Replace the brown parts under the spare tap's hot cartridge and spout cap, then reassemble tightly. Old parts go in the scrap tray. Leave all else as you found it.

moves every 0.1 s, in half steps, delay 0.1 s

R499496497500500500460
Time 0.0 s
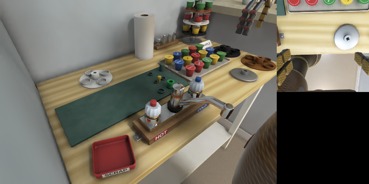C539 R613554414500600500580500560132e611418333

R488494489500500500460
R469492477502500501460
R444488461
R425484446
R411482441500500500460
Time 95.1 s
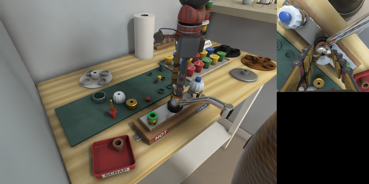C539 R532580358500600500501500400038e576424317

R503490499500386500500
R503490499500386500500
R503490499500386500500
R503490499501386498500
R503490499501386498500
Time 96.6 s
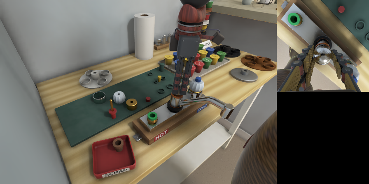C539 R532580358500600500503500600038e577424317

R504490497501386498500
R504490497500384500500
R503492499500384500500
R503498499500386500500
R503498499500386500500
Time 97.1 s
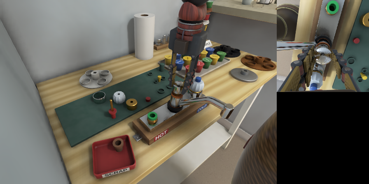C539 R532579358500600501415500553038e577423317

R503498499500386500500
R504496500501386498500
R504496500501392498500
R503496499500428500500
R503496499500470500500
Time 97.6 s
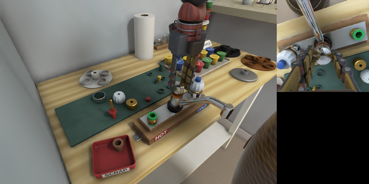C539 R532579358500600501410501456038e577424317

hold
hold
R503480499
R502464501
R495454509499502502500
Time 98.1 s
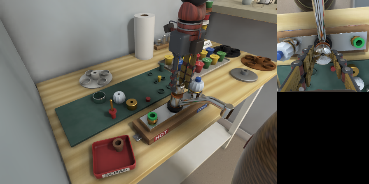C539 R532578358500600501417501444038e577423316

R485460519
R465482540
R447512558
R437536566
R436544568
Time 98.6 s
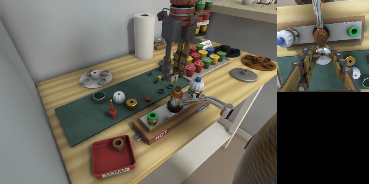C539 R525572365500600500417500445038e575424319

R440546565
R445548561
R449558557502502501500
R455568551
R465580540
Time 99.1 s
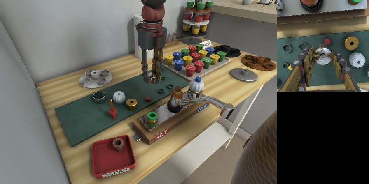C539 R509586382501600499416500445038e559438335

R476582528503502504500
R490570515
R497552505
R503532499
R504518497
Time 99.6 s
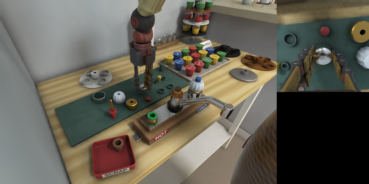C539 R502606389500600500416500446038e550453344

R503506499
hold
hold
R503500499500500500515
hold
hold
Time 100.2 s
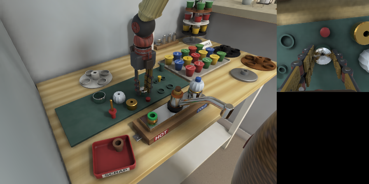C539 R502608389500600500416500446038e549455345

hold
hold
hold
R505494498
hold
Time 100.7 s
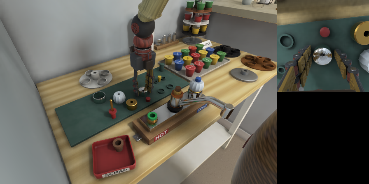C539 R502609389500600500416500446054e549456345

R504484500
R503464499
R503442499500516500500
R504428497500546500500
R511424492500574500480
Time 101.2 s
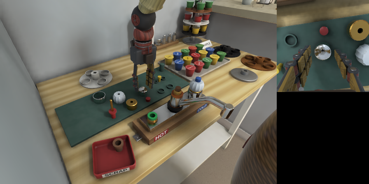C539 R502601389500600500412500453054e551451343

R514426487500592500500
R522432480500602500500
R529438472500604500500
R538446463497604501500
R543456457497604501500
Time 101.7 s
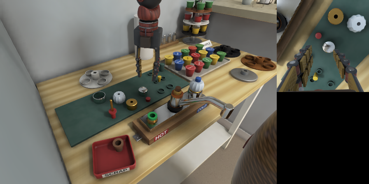C539 R507584384500600501407499537045e559438335

R548468453498606499500
R552476449498606499500
R553480447498604499500
R552482449498604499500
R552484449498604499500
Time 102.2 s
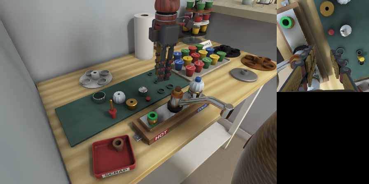C539 R519577371500600501476499597034e569428325

R553486447498604499500
R550492449500606500500
R544502456500606500500
R533516468497590501500
R519526485497564501500
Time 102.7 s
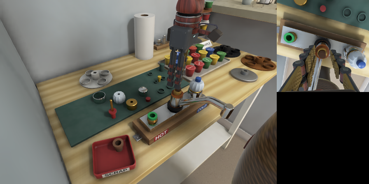C539 R531576358500600501565499576034e578422316

R507524499498538499473
R501510503500516500500
hold
hold
hold
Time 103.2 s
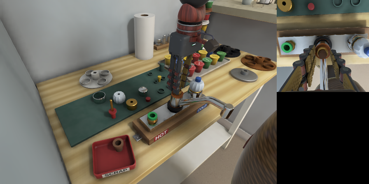C539 R532580358500600500581500559033e577424317

hold
hold
hold
hold
hold
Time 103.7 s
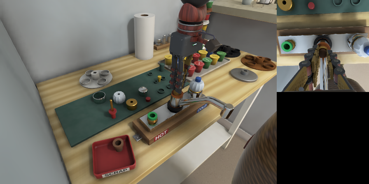C539 R532580357500600500581500559017e577424317

hold
hold
hold
hold
R502486501
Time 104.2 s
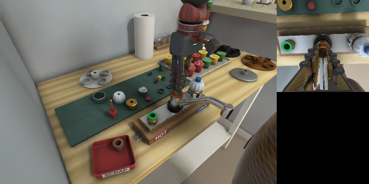C539 R532580357500600500581500559016e577424317

R502474501500502500500
R503464499500504500500
R503458499502506501500
R503450499502508501500
R501452498500508500500
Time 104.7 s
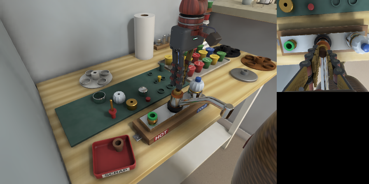C539 R532574358500600500583500556016e579422315

R490470485498508499500
R470496471500510500500
R446514453500510500500
R431524438500510500500
R426528431499510502500
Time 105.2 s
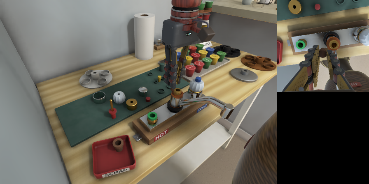C539 R524571350501600501587499549016e578420311

R428534427498510504500
R428534427498510504500
R427534429499510502500
R426534431499510502500
R426536431496510503500
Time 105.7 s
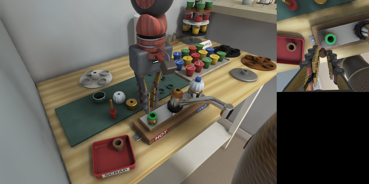C539 R503580332501600501591498541016e563427307

R427536429496510503500
R427536429498510504500
R431536434499510502500
R440536443499510502500
R458536459498510504500
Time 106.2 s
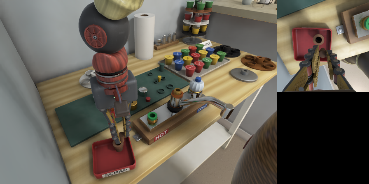C539 R484591314501600501595498532016e546436301

R476530476498508504500
R493516492
R502502496499502502500
R504496500
hold
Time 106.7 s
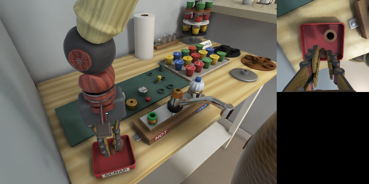C539 R478596310500600500596500528016e540442299

hold
hold
R502512501
R503528504500502500500
R503540504
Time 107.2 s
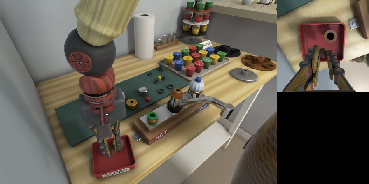C539 R478598310500600500596500528016e539442299

R501540503502502501500
R502530501
R503520499
hold
R505502498
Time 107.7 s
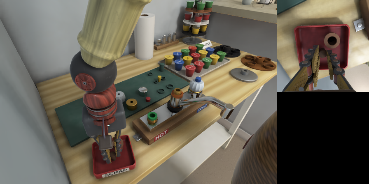C539 R478606311500600501596500526016e534449300

hold
hold
R504500500
R504498500498500499515
hold
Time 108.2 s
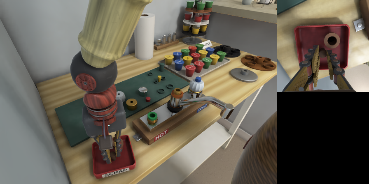C539 R478606311500600500596500526016e534449300

R505498498500500500500
hold
hold
hold
R504492502
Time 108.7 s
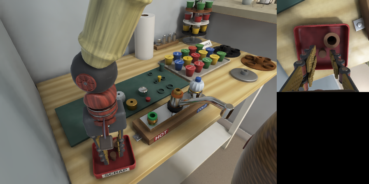C539 R478607311500600500596500526031e534449300

R504476502
R505460507
R514456528500496500500
R529464556500492500503
R538476582500492500500
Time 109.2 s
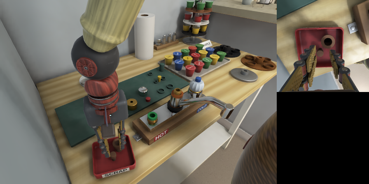C539 R480600315500600500596500528031e538445301

R545484594500492500500
R545488599500492500500
R544490601500490500500
R545492599503490499500
R546490600503490499500
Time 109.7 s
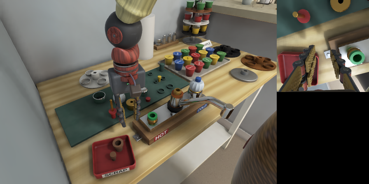C539 R491597340500600499593501536034e545441314

R547488598503492499500
R546490600503492499500
R546492600503490499500
R545492599501490498500
R545490599501492498500
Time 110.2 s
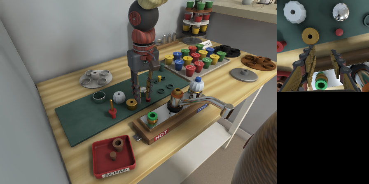C539 R502595366500600500590501544034e552441327

R546490600503492499500
R546490601503490499500
R546490600503490499500
R545490599502492501500
R546492597502492501500
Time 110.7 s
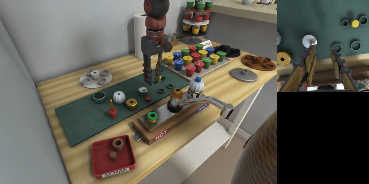C539 R514593392500600500586500551034e559443341

R543496593501490498500
R539500584501490498500
R529510561503492499500
R519514537503492499500
R510510515
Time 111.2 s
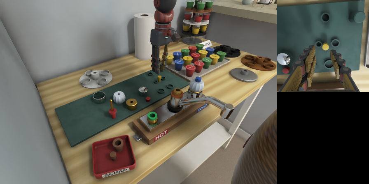C539 R523595414500600500581500558034e564449354

R504500502502498501500
hold
hold
R502510501
R502524501
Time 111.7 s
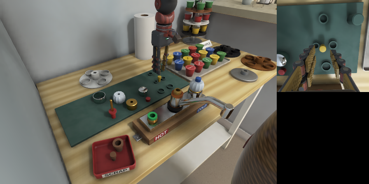C539 R524596414500600500581500559034e565450354

R503534499
R503532499
R504524497
R504514497
R504506497
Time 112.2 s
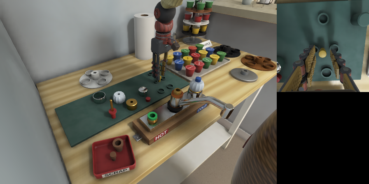C539 R524604414500600500581500559034e563455357

R503500499
hold
R501496498500500500472
hold
R503496499
hold
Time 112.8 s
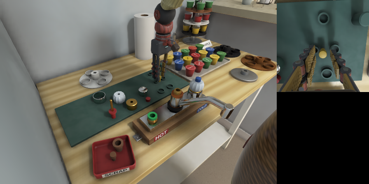C539 R524605414500600500581500559034e562455357

hold
hold
hold
hold
hold
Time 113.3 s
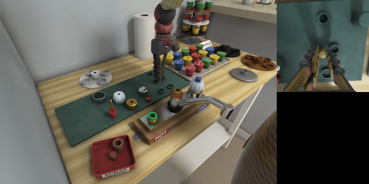C539 R524605414500600500581500559017e562455357

hold
hold
hold
hold
hold
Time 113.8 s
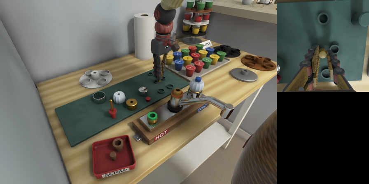C539 R524605414500600500581500559016e562455357

R502478496
R504458493
R506442472
R512440443
R515440422
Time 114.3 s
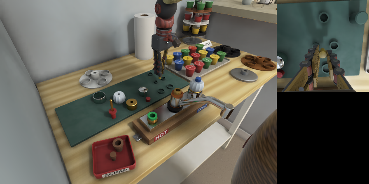C539 R524598412500600500581500559016e564450353

R517442409
R517446405
R515446404
R516448406
R516448406
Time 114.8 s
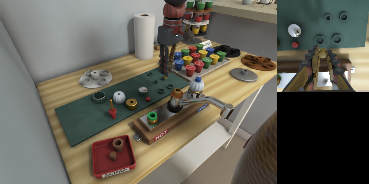C539 R527584389500600501581499559016e570434336

R519448406
R519450406
R518460412
R514476423
R509498448
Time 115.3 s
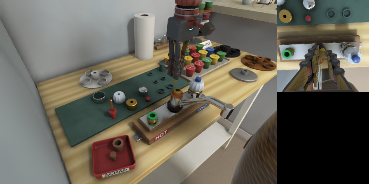C539 R531572365500600501581499559015e580422317

R505514473
R503516490
hold
hold
hold
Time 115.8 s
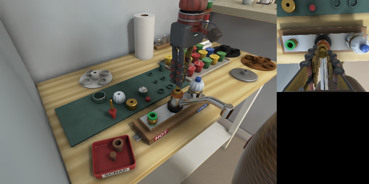C539 R532573358500600500581500559015e580421314

hold
hold
R503500499
R504504500
R504508500
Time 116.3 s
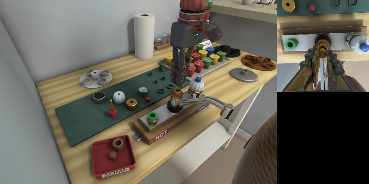C539 R532573357500600500581500559015e580421314

R504508500
R503508499
R503508499
R503510499
R503512499
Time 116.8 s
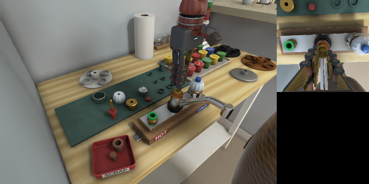C539 R532576358500600500581500559015e579422315

R503514499
R504516497
R504518497
R504518497
R504516497
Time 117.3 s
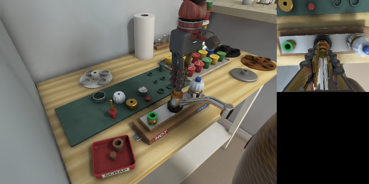C539 R532578358500600501581500559015e577424317

R504516497
R504518497
R504522497
R504526497
R502498501500500500500
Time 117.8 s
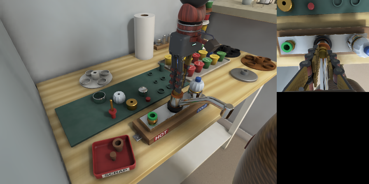C539 R532580358500600501581499559015e576425318

R503498499
hold
hold
hold
hold
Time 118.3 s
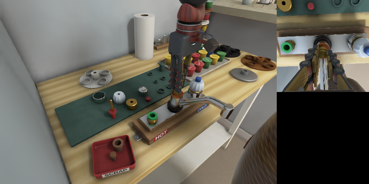C539 R532580358501600500581499559015e576424317

R503498499499500502516
R504498497
hold
hold
hold
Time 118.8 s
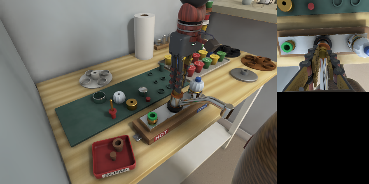C539 R532580358500600500581500559017e577424317

hold
hold
R504486502500488500500
R499470506500470500524
R485466519500444500500
